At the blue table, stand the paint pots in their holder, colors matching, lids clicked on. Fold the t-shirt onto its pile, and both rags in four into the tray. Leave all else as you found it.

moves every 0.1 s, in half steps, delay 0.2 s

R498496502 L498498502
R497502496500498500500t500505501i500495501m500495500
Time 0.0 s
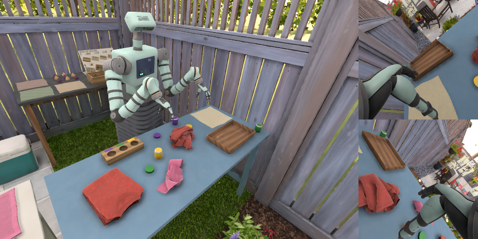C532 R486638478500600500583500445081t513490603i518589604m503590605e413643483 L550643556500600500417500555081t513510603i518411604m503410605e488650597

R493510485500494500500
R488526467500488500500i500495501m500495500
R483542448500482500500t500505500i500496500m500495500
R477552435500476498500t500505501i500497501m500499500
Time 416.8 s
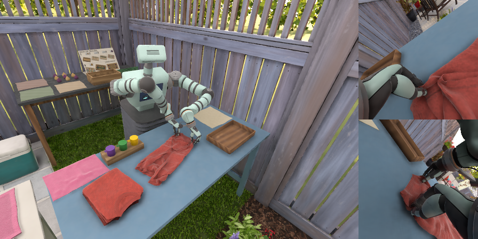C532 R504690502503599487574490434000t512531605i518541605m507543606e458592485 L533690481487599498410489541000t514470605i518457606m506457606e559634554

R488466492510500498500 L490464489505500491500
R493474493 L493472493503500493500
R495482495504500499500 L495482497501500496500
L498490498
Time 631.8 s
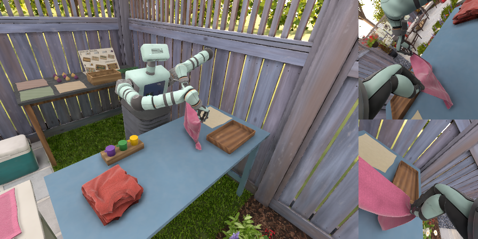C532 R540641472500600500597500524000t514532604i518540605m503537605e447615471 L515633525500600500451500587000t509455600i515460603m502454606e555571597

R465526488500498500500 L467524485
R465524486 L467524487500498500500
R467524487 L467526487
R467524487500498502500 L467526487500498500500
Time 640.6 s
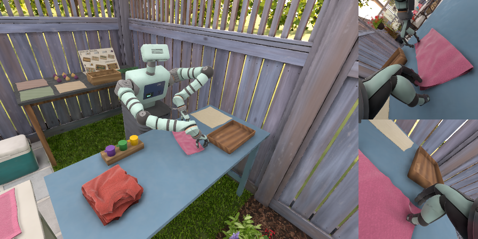C532 R544689471500600500593500537034t513516605i517563606m504563605e452642478 L519687528500600500432500574035t512484604i518437605m503437605e555595569

R483458505 L507460493500516500500
R481468505e486482488 L509468490500524500500
R480476503e486484488 L509476490500532500500
R476478504e484492487 L510480488500534500500
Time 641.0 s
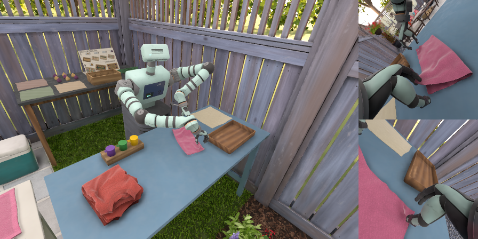C532 R542680472500600500593500537037t513515605i517564606m504564605e450638475 L520679528500600500439500580040t512487604i518435605m503435605e557590575

R473482507500498502500 L510482486498534500500
R472482505 L511480484498536500500
R470484505 L512482486500536500500e510494535
R470484505 L512482486500534500500
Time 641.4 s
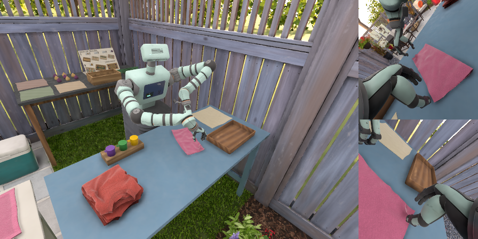C532 R538676473500600500593500538037t513515605i517564606m504564605e445636471 L523675525500600500461500592040t512487604i518435605m503434605e562589585

R470484505 L513482484500534500500
R471482507500498500500 L513484484500536500500
R471484507 L511484484500536500500
R471488507 L509488482500536500500
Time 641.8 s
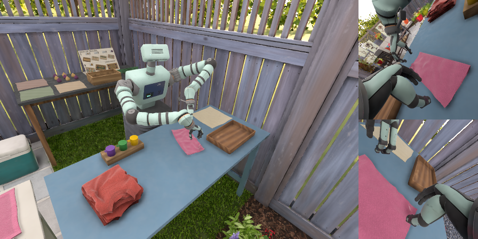C532 R532673473500600500592500538037t513515605i517564606m504564605e439635468 L526671521500600500487500599040t512487604i518435605m503434605e563587592

R471490509 L509490482500534500500
R471494511502498500500 L509494482500534500500
R473496511 L507496481498536500500e491492481
R476498512502498498500 L507498479496536501500e506518487
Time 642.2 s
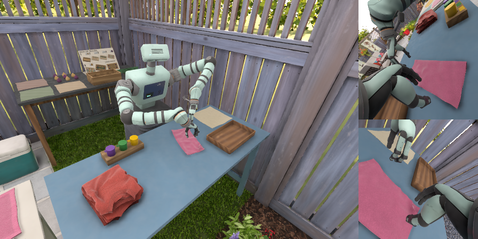C532 R526671475500600499592500539037t513515605i517564606m504564605e433634465 L529669517500600500514500599040t512487604i518435605m503434605e562584593

R478500514 L507502479496536501500e523552494
R478504514 L505508479498536500500
R478504514502500498500 L505510481498536500500
R478504516502498498500 L505508481496536501500
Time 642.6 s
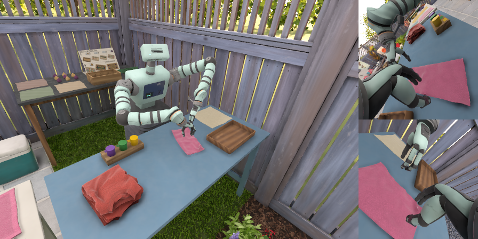C532 R520671477501600500592499540037t513515605i517564606m504564605e427635464 L530669512499600499539502592040t512487604i518435605m503434605e563587591

R476506516502498498500 L503508479496534503500
R476506516502498498500 L501510480498534502500
R476508516502498498500 L503512479498536500500
R478508516502498498500 L504510477496536501500
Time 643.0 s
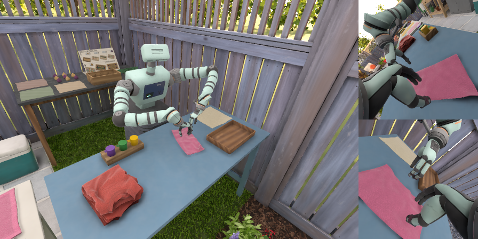C532 R516673480503600501591497541037t513515605i517564606m504564605e422636463 L532672507497600498562503578040t512487604i518435605m503434605e568602590

R478508516502498498500 L502510477496534503500
R478506516 L503510479496534503500
R480506515502500498500 L503508481496532501500
R484504513 L502506486498522500500e487540470
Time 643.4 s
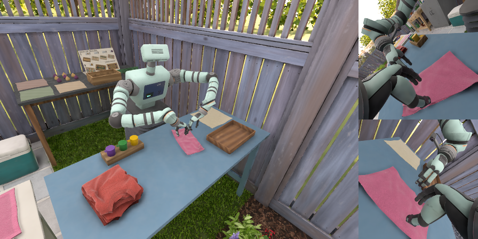C532 R511675484505600502591495542037t513515605i517564606m504564605e417638463 L533675501495600497581506559040t512487604i518435605m503434605e568613584

R489500508 L501504492500514500500e488532480
R495498505 Le494518489
hold
hold
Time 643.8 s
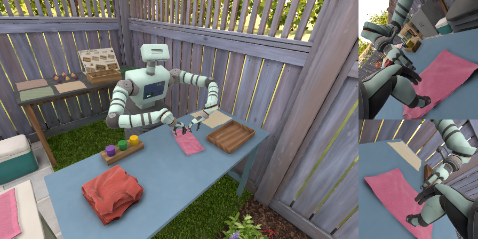C532 R508677486506600503591493542037t513515605i517564606m504564605e413639463 L533677498493600497590507543040t512487604i518435605m503434605e566621578

hold
hold
R500498502500504500500i500499500m500499500 L498498502500496500500t500498500i500502500m500502500
R500500502500510500500 L498500502500488500500t500495500m500501500e501510506
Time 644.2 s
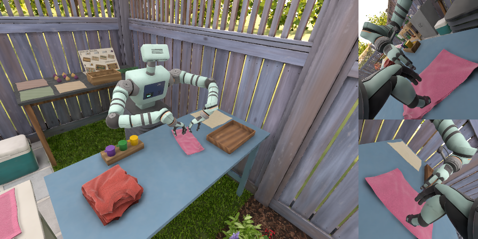C532 R508677486506600503591493542037t513515605i517564606m504564605e413639463 L533677498493600497590507543040t512487604i518435605m503434605e566621578

R498500502502520500500 L500500502500478500500t500498500m500502500
R498502502502530500500t500501500 L500500502500472500500t500496500i500502500
R500504502502534500500 L498502502500466502500t500501500i500500501
R500502502502536500500 L498502502500464502500
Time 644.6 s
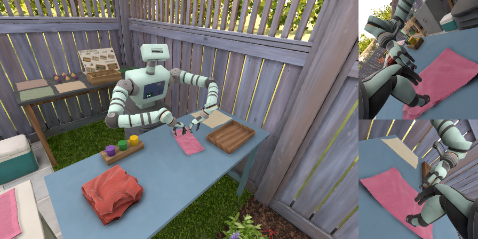C532 R508677486506600503595493531036t513515605i517564606m504563605e412639463 L534677498494600497584507553035t513484604i518437605m503436605e566622580

R500504502502536500500 L500504502500464502500i500499500
R500504502502536500500 L500504502502464502500
R500504502502536500500 L500502502502464502500
R498502502500536500500 L498502502500464500500
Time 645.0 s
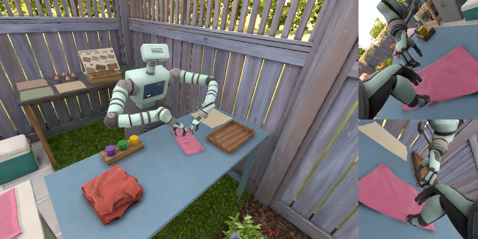C532 R509679486507600503600493505035t513516605i517564606m504563605e411639463 L534679498493600496567508574035t512485604i518437606m503437605e568619584

R498502502500534500500 L498504502500464500500
R500502502502536500500 L498502502502464502500
R500502502502536500500 L498502502502464502500
R500502502502536500500 L498502502500464502500
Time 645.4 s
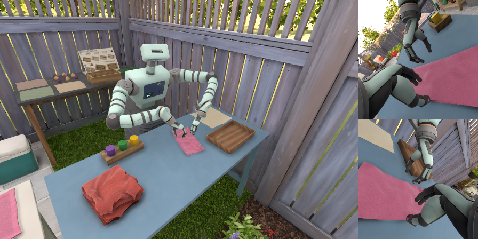C532 R509680486508600502597493478035t513516605i517564606m504563605e413641463 L534680498494600495544507589036t512485604i518436605m503437605e568612585

R500504502502536500500 L498504502500466502500
R500504502502536500500 L498504502502466502500
R500502502502536500500 L498502502502464502500
R501502504502536500500 L498502502500462500500
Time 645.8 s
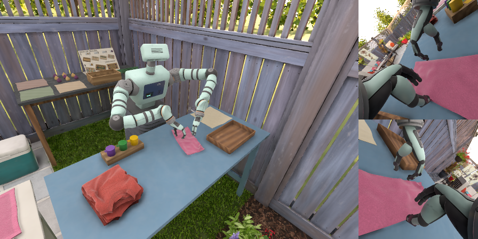C532 R509681486509600501587493452035t513516605i517564606m504563605e417644464 L534682498494600494519507598036t512485604i518436605m503437605e566604583

R501504504502534500500 L498502502500464500500
R500504502502532500500 L498502500500466502500
R500500502500524502500 L498502500500474502500
R500498502500514502500 L500500502500484500500
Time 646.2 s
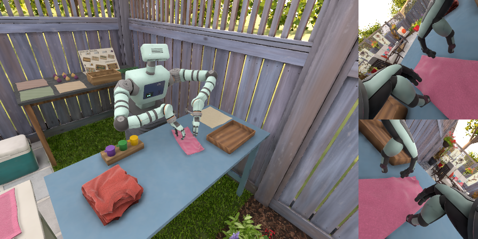C532 R509683486509600501572494431035t513516605i517564606m504563605e422646466 L534683498495600494492506600036t512485604i518436605m503437605e567608583

R498498502500506500500
hold
hold
hold
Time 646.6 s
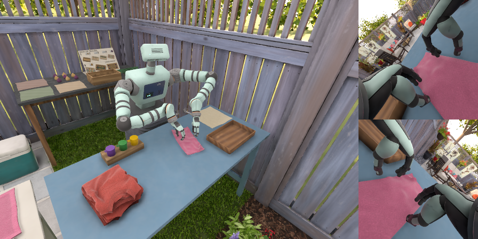C532 R510683486509600500565495424035t513516605i517564606m504563605e425647467 L534683498495600493482506598036t512485604i518436605m503437605e567610582

Re505478493
Re510444484
R500496502e513426484
Re514422487
Re517422493
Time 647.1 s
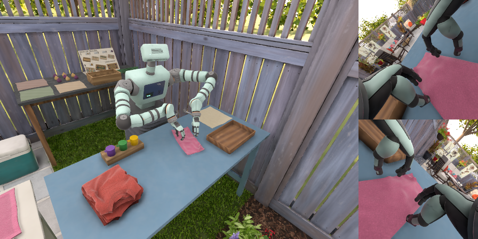C532 R509683486509600500565494424035t513516605i517564606m504563605e426641465 L534683498495600493482506598036t512485604i518436605m503437605e567610582

Re516432497
hold
hold
hold
